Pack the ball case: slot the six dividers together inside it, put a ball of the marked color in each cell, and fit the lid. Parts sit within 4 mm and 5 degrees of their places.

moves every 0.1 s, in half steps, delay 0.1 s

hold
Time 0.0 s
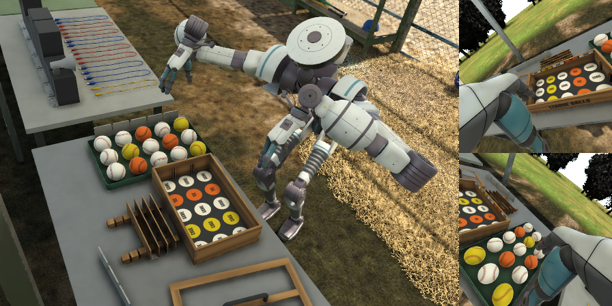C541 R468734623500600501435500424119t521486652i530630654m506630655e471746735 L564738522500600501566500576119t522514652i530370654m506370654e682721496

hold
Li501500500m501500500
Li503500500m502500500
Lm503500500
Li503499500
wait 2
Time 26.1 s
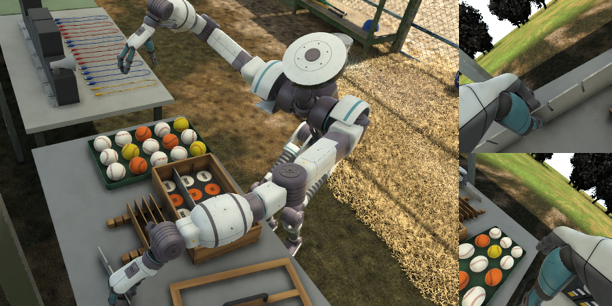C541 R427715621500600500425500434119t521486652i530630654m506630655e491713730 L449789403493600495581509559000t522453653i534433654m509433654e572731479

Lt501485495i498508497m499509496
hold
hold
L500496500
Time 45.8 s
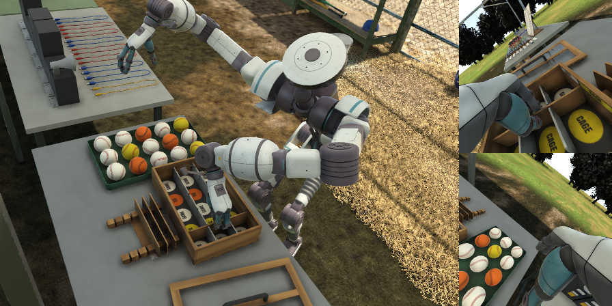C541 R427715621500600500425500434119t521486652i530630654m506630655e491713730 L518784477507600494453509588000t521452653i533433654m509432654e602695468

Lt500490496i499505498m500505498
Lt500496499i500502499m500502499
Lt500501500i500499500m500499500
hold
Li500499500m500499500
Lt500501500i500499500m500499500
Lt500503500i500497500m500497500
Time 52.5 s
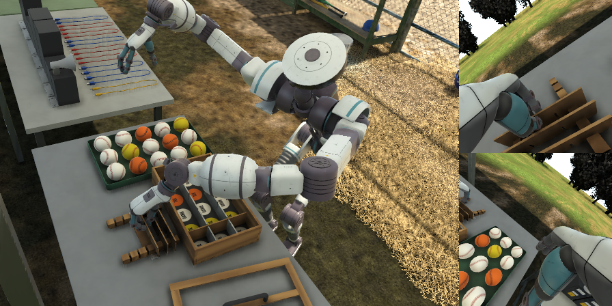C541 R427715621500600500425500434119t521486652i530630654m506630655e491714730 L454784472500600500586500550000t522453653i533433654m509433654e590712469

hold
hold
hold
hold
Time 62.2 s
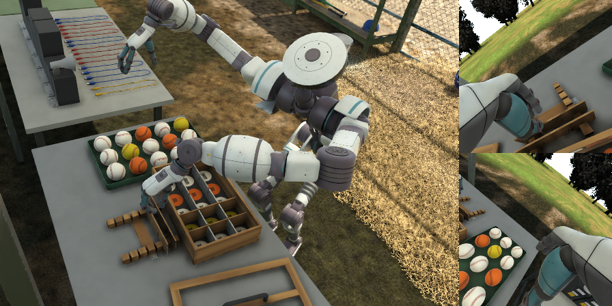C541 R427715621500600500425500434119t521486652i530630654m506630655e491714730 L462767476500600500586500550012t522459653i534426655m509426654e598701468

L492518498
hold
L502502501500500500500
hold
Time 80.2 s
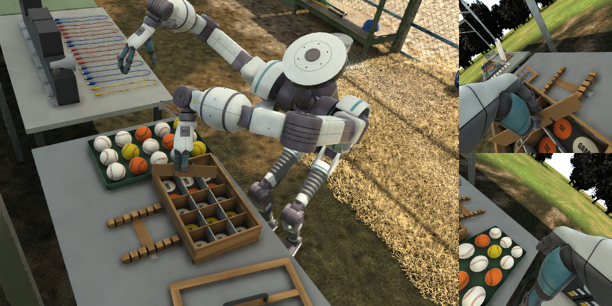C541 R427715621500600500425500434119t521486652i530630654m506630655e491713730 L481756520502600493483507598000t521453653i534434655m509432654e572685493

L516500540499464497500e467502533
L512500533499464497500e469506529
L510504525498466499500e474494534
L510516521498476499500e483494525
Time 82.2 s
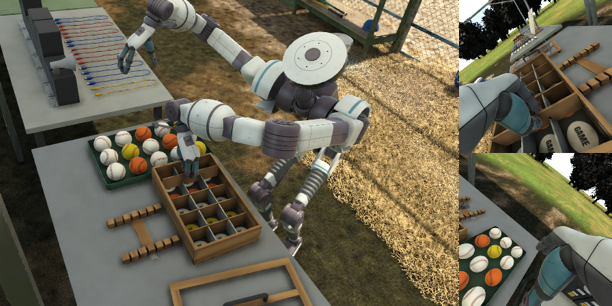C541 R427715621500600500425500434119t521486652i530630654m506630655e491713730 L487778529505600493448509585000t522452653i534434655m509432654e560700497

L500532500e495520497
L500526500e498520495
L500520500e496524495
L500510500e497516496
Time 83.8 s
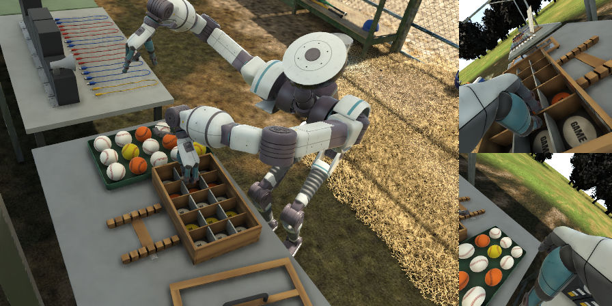C541 R427715621500600500425500434085t521486652i522629653m508555599e491713730 L487784529505600493448509585000t522452653i534434655m509432654e559705496

hold
hold
hold
R508526480500494500500t500501500i500492502 Lt503487496i498508497m499505498
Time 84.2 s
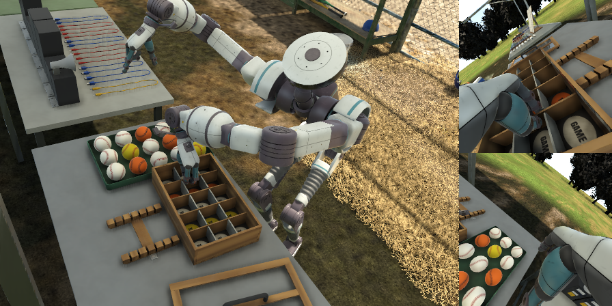C541 R427715621500600500425500434085t521486652i522629653m509554593e491713730 L487784529505600493448509585000t522452653i534434655m509432654e559705496

R517552459500488500500t500504501i500489502 L500494500t501494498i499503499m500502499
R522572444500484500500t500507501i500487501 L500468500t500501500i500499500m501500500e504472506
R526580437500482500500t500510501i500488500 L500438500m500499500e509444514
R529584434500482500500t500511501i500489500 L500410500i500499500e518420518
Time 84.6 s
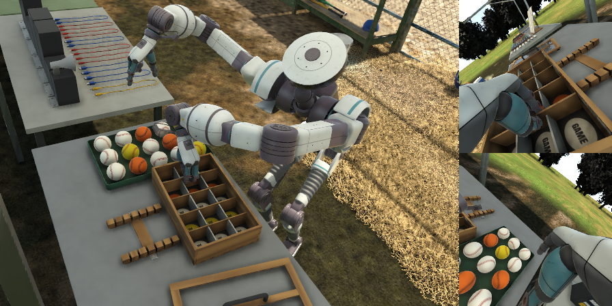C541 R432729610500600501432501426070t522493653i522614654m509554593e490715729 L487777529505600493448509585002t521454653i534433655m510431655e561699497

R529584434498482499500t500511500i500494500 L500396500t500501500i500499500m499499500e519414523
R528582433497482501500t500511500i500495500 L500388500t500502500i500498500m500498500e524408528
R528586433500482500500t499500500 L502392501t500506500i500493500m500494500e526412532
R528586433500480500500t500505500i500491500m500500498 L500392500i500493500e528412537
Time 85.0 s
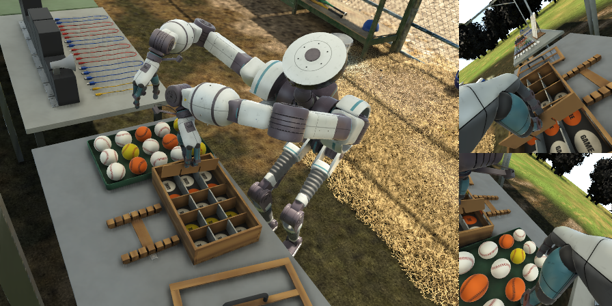C541 R438747596500600501443501418055t522505653i522607654m509554593e484719724 L487754529504600493448508585007t521456653i534430655m509428655e566680503

R525584434498480499500t500501500i500499500m500500499 L498392499t500503500e528416541
R521576446497484501500t500504500 L500392500e529418544
R517568462497488501500t500500499m500500501 L503392499e533420546
R511560479t500503500 L518398491e543426534
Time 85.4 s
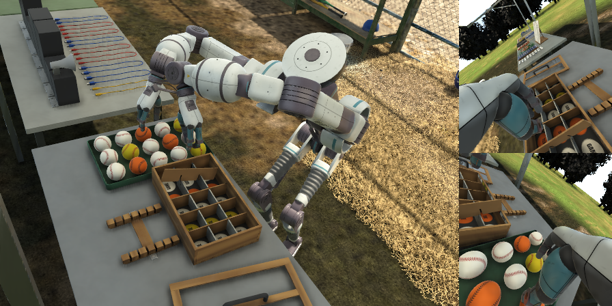C541 R443764584500600500454500411052t521507653i522605654m509554592e478724719 L487730529504600493448508585014t521460653i534425655m509425655e572662512

R505554489500498500500 L523428487e541452512
R503532495 L513468489501502503500e523480498
L501496494
hold
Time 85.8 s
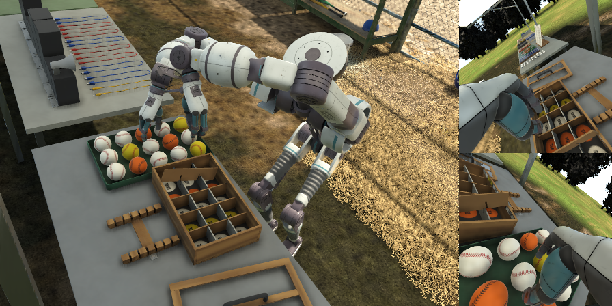C541 R444772582500600500454500411050t522509653i522605654m509554593e478725718 L490720527503600493449507586014t521460653i534425655m509424655e578655514

hold
hold
R500500500
L514504487501506498500e511506479
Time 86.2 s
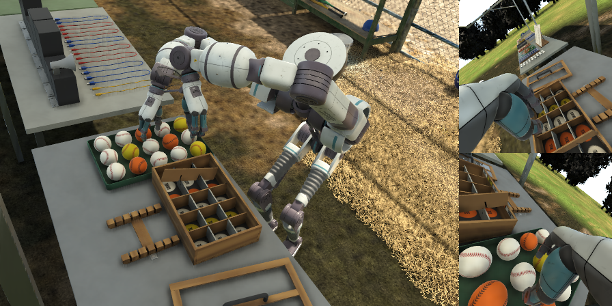C541 R444772582500600500454500411050t522510653i522605654m509554593e478725719 L490721527503600493449507586014t521460653i534425655m509424655e578655514

L533510465501516498500e536514442
L552514446502526501500
L565514435504534502500
L571514433504536500500
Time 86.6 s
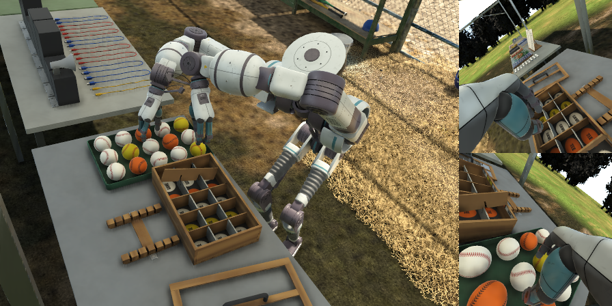C541 R443772582500600500454500411050t522510653i522605654m509554593e478725719 L499723517502600494465507594014t521460653i534425655m509424655e591657499

L571516433504538500500e606508422
L569518432503538499500e609512428
L569516432503536499500e613520430
L569516432504536500500e611548420
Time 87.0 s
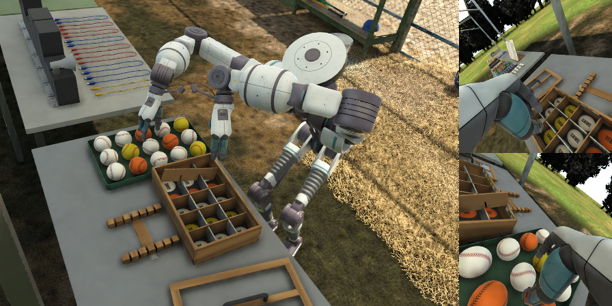C541 R444772582500600500454500411050t522510653i522605654m509554593e478725719 L515727503501600496493504600014t521460653i534425655m509424655e614660482

L571516431504536500500e613570416
L577516429503536499500e621572427
L579512430503536499500e627584433
L584508433503534499500e630588443
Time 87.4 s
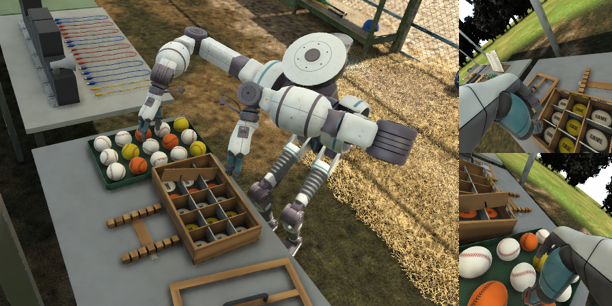C541 R444772582500600500454500411050t522510653i522605654m509554593e478725719 L531730488500600498521502598014t521460653i534425655m509424655e641676466

L590506434504530500500e628594456
L593500438503522499500e626580473
L595496441501514498500e624558492
L596490448500508500500e614554502
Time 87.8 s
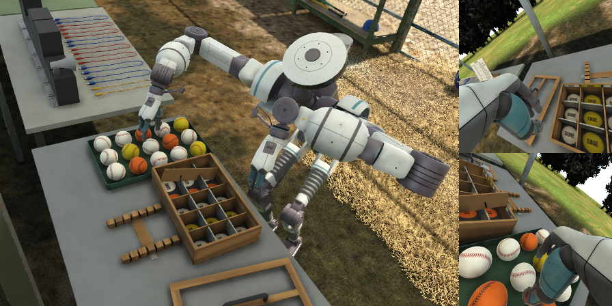C541 R444772582500600500454500411050t522510653i522605654m509554593e478725719 L551730474500600500538500592014t521460653i534425655m509424655e668693460

L599486452500504500500e607560506
L599486452501504498500e603550515
L599484452501504498500
L600484455501504498500
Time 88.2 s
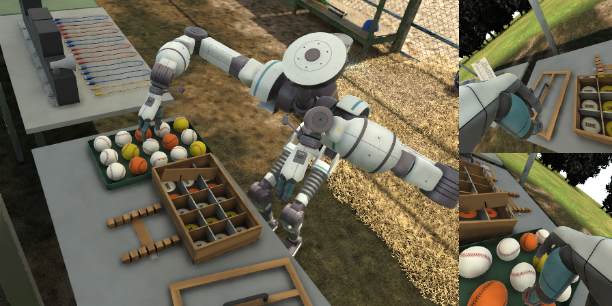C541 R444772582500600500454500411050t522510653i522605654m509554593e478725719 L572727464500600500542500591014t521460653i534425655m509424655e692705463

L600484455501504498500e591554529
L600482455500506500500
L599484452501506498500
L601484453501504498500
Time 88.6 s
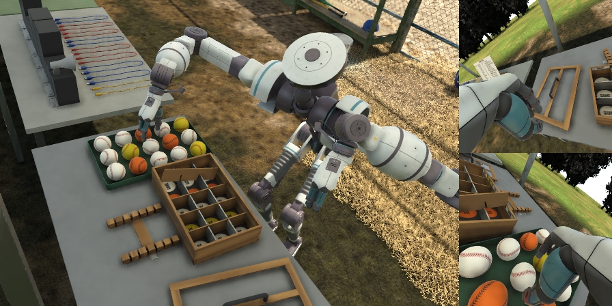C541 R444772582500600500454500411050t522510653i522605654m509554593e478725719 L594724454500600500546500589014t521460653i534425655m509424655e712715471

L600484455500504500500
L600484455500506500500
L600484455
L598484454499504497500
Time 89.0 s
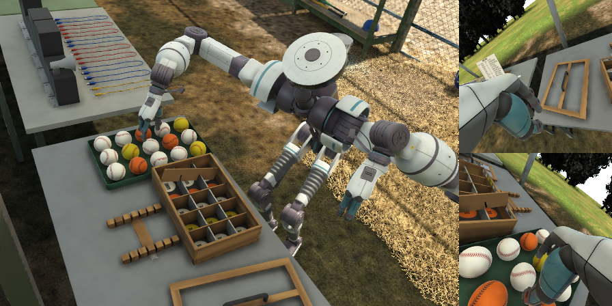C541 R444772582500600500454500411050t522510653i522605654m509554593e478725719 L616720444500600500549500587014t521460653i534425655m509424655e728724481

L598484454499506497500
L598484454500506500500
L600484455500504500500
L593484458501504498500
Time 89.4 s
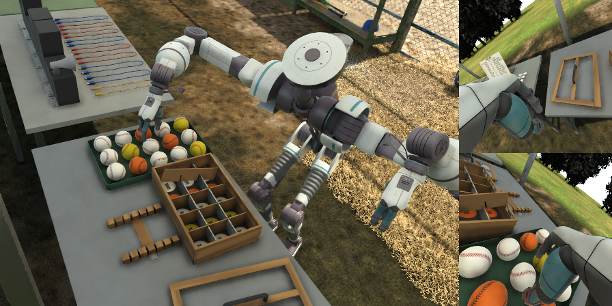C541 R444772582500600500454500411050t522510653i522605654m509554593e478725719 L638716434500600500552500585014t521460653i534425655m509424655e737729491

L582486463501504498500
L557490473
L524496488
L504500497498500499500
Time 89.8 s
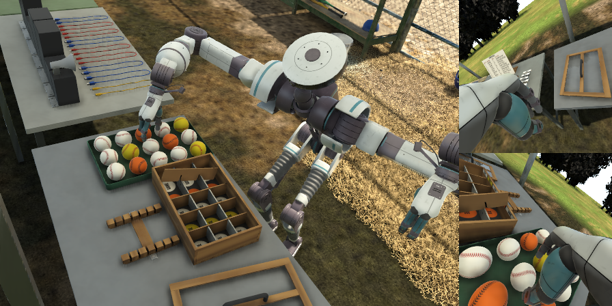C541 R444772582500600500454500411050t522510653i522605654m509554593e478725719 L651714428500600500554500584014t521460653i534425655m509424655e741731494

hold
hold
R504476493
R510454480
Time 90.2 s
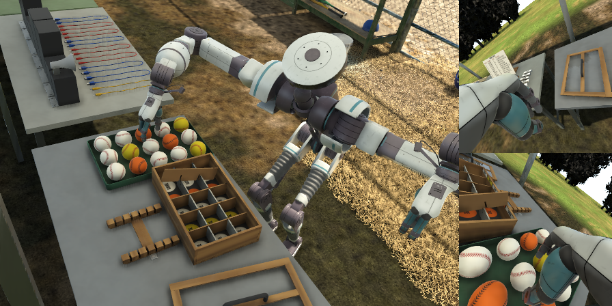C541 R444770582500600500454500411050t522510653i522605654m509554593e477726718 L650714428500600500554500584014t521460653i534425655m509424655e741731495

R527462451
R541484424
R542504418
R538518430
